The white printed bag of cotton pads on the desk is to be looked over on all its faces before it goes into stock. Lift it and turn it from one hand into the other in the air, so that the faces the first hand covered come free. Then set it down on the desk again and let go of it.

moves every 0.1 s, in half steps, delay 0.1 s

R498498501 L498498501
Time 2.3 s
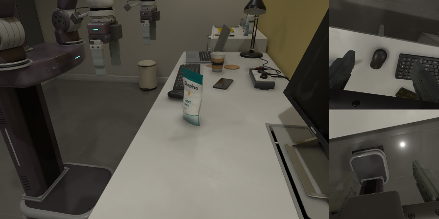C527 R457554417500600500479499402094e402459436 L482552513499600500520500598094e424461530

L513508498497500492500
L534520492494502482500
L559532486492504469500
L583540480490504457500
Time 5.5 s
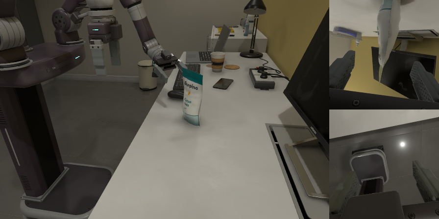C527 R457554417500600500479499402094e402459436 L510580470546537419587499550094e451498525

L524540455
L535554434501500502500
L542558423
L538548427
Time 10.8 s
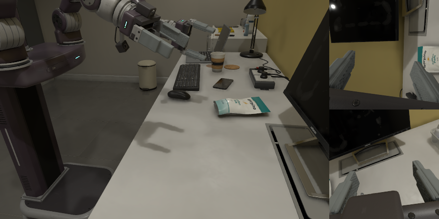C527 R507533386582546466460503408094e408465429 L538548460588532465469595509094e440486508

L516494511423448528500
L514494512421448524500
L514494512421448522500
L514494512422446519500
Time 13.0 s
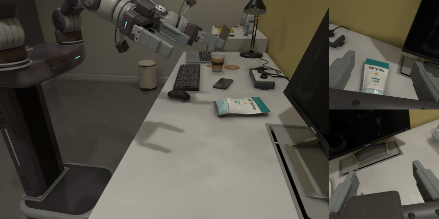C527 R507533386582546466460503408094e408465429 L547546465592539504504500400094e442494499

R498518504e502522499 L497518502e502520499
R498528504e503532500 L497528502e500532500
R500536503e504540499 L497538502e502540499
R498546501e506544498 L500546503e504546499
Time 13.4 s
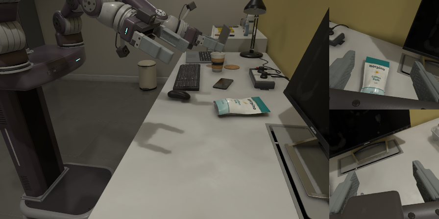C527 R507538386582546466460503408094e408471429 L547552465592539504504500400094e442500499

R498542501e506542498 L500542503e503544500
R498536501e502538499 L498536501e502540499
R497536502e502540499 L497536502e502540499
R497534502e502540499 L497536502e500540500
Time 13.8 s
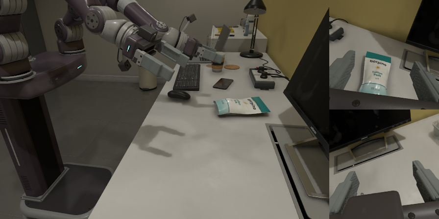C527 R507548386582546466460503408094e409480429 L547561465592539504504500400094e443509499

R500532503e500538500 L498534504e501540502
R500536503e503540500 L498536504e501542502
R498536504e502540499 L498536501e500542500
R497538502e502540499 L498536501e502542499
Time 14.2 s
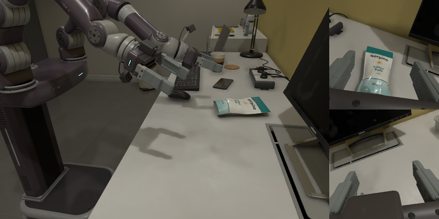C527 R507556386582546466460503408094e408489429 L547570465592539504504500400094e442517499

R498536501e502540499 L498536501e502540499
R498534501e502540499 L498536504e503540500
R498532501e500538500 L498534504e501538502
R498536504e502540499 L498534501e502540499
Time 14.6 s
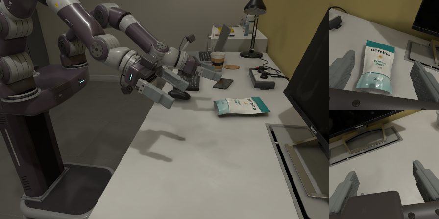C527 R507565386582546466460503408094e408497429 L547578465592539504504500400094e442525499

R498536504e502540499 L498534501e502540499
R498534501e502540499 L498536501e500540500
R498532501e502538499 L498536504e501540502
R498536501e502540499 L497538502e501542502
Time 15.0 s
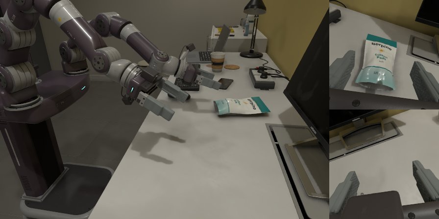C527 R507573386582546466460503408094e408505429 L547586465592539504504500400094e442534499

R500538503e503542500 L498538501e502542499
R498536501e502540499 L498536501e502540499
R498534501e502538499 L500534503e501540502
R497528502e500536500 L498530504e501538502
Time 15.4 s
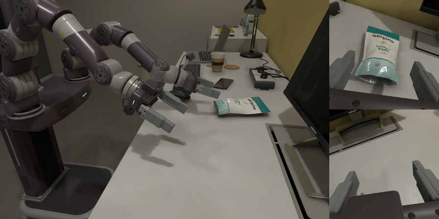C527 R507581386582546466460503408094e408514429 L547595465592539504504500400094e443542499

R498520504e497532502 L497520502e498530501
R500508503e498520501 L498508501e500518500
hold
R498498501
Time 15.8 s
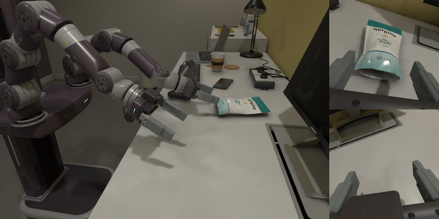C527 R507585386582546466460503408094e408518429 L547598465592539504504500400094e442546499

hold
hold
L500500503
L515500504501500502500
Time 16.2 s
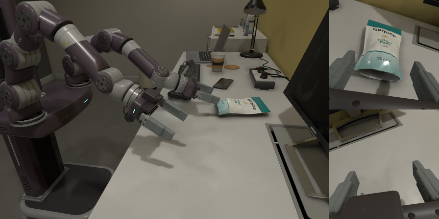C527 R507585386582546466460503408094e408518429 L547599465592539504504500400094e442546499

L534502505503502500500
L548506507506504501500
L553510508510506503500
L552520506510506503500
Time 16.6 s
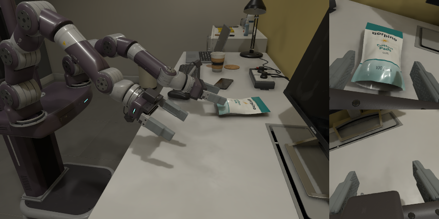C527 R507585386582546466460503408094e408518429 L556600465591540504502505400094e448555500

L546528505508506501500
L532530503
L520528503
L510524503
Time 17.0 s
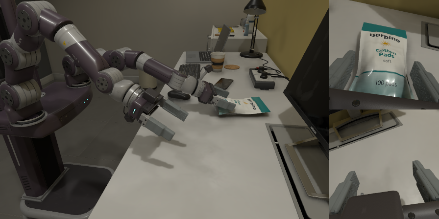C527 R507585386582546466460503408094e408518429 L564607466591541503499508400094e453569500

L504522502
L502524503
L502528503501500502500
L500528503
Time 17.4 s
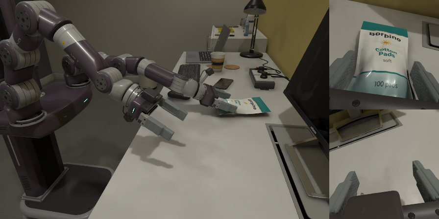C527 R506585386582545466460503408094e408518429 L565608466592539503500509400094e454575499

hold
hold
hold
L496530505
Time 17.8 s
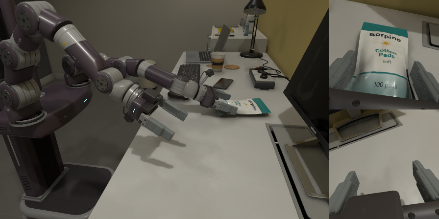C527 R507585386582546466460503408094e408518429 L565609466592539503500509400094e454576499

L496536505
L496540505
L496544505
hold
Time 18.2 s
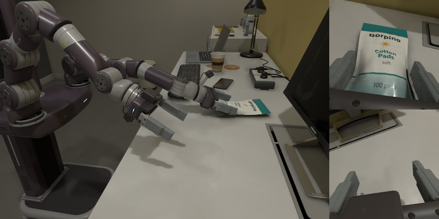C527 R506585386582545466460503408094e408518429 L565610465593537503499509400094e454578499

L498542507
hold
L496538508
hold
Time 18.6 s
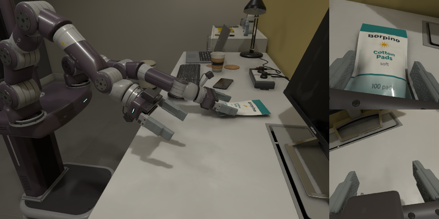C527 R506585386582545466460503408094e408518429 L566610465593537503499509400094e454579499

hold
hold
R497490490 L495520506
R492478476 L495504506
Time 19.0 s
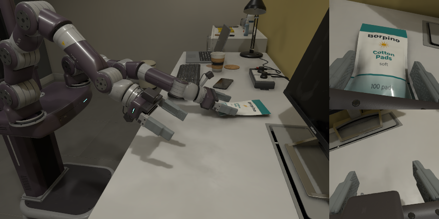C527 R506585385582546466460503408094e408518429 L566610465593538503499509400094e454578499

R484464462 L487498502
R478452454 L478494497
R473448450 L466494491
R474450449 L455494486
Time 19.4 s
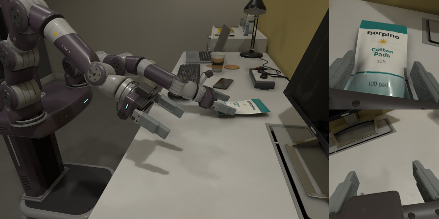C527 R503576376582546466460503408094e403514426 L562610464591540503499509400094e452569499

R477452450 L443496480498498501500
R480452450 L435498476498496501500
R481458454 L431498474
R482464463 L432498473501496502500
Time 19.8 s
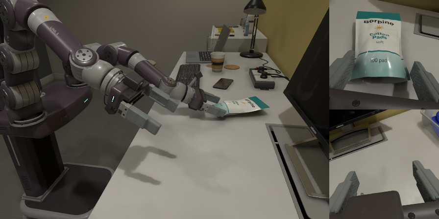C527 R498567365582546466460504408094e399513423 L549609459591540504501509400094e445557495

R486472475 L434498472501494502500
R491480484 L434498469500494500500
R495490494 L436498468498494501500
L436500465498492501500
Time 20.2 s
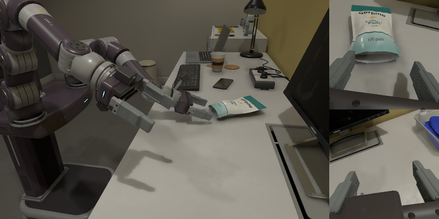C527 R496563360582546466460504408094e398512422 L535609452591541508505509400094e438553490

L436498465500492500500
L438498464500494500500
L438498464500494500500
L440498463501494502500
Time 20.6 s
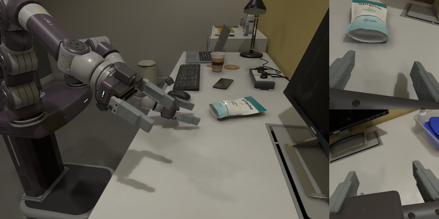C527 R496563360582546466460503408094e398512422 L522609444591540512509509401094e431552484

L441498462501494502500
L440498460500494500500
L442500459
L443498460498496501500
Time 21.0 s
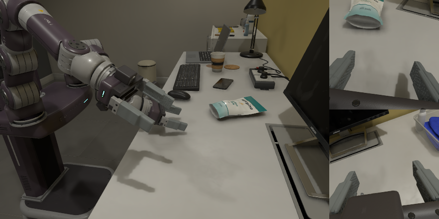C527 R496563360582546466460503408094e398512422 L509609435590541516513509401094e424554478

L444498459
L446498458500498500500
L452500463
L461498472
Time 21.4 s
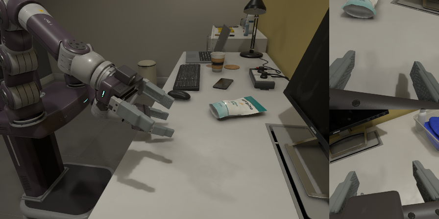C527 R496563360582546466460503408094e398512422 L498609426590541517515509402094e418557473

L473498480
L483498488
L491498494
hold
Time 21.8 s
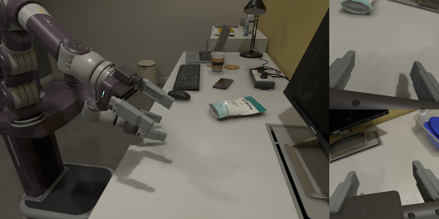C527 R496563360582546466460503408094e398512422 L494609422590541517515509402094e416559471

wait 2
L500498503
hold
R497496502
R496494505
hold
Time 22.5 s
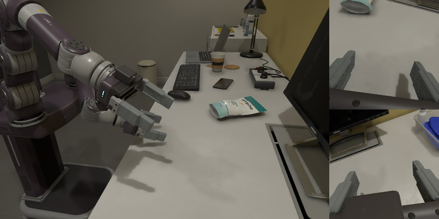C527 R496563360582546466460504408094e398512422 L494609422590541517515509402094e416559471

hold
R498498501
L499494506
L504478515
L512458529500500500466
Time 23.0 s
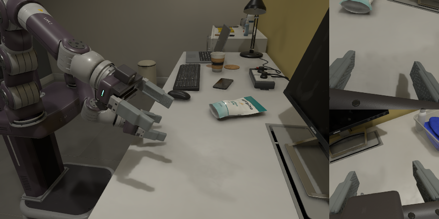C527 R496563360582546466460504408094e398512422 L494608423590541517515509402094e416557472

L526446548511506502500
L538444564525514506460
L544456569537522510469
L546466568546528511460
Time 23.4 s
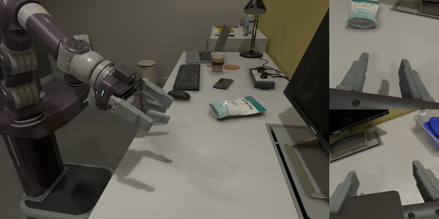C527 R496563361582546466460504408094e398512422 L501597434590542516507521403038e419543481

L544476565552530509470
L544480562552532509500
L544484559554532509500
L544488559554534509500
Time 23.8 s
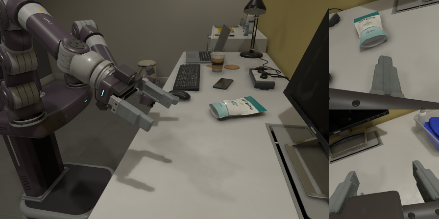C527 R496563360582546466460504408094e398512422 L511593447590543510482556419000e423534491

L544494559553534508500
L544498559552534506500
L547500560554534505500
L550504560551532504500
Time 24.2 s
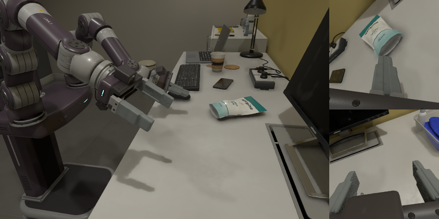C527 R496563361582546466460504408094e398512422 L521592459589545505462580455000e428530499

L555510564548532504500
L559518566544530505500
L562532563531520502500
L564544559517512500500
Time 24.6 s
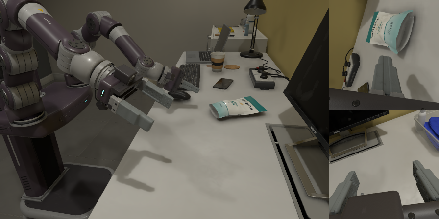C527 R496563361582546466460503408094e398512422 L534596473588547501453588494000e436532507

L551550542
L535548524
L522540509
L513528500
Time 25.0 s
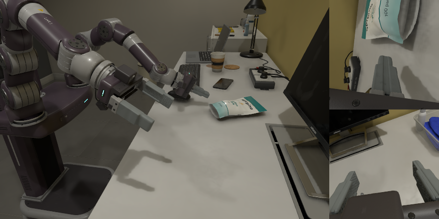C527 R496563361582546466460503408094e398512422 L544607480588548500452588500000e444540508

L508514487500502500500
L504504475
L498498467499502498500
L491498462499504498500
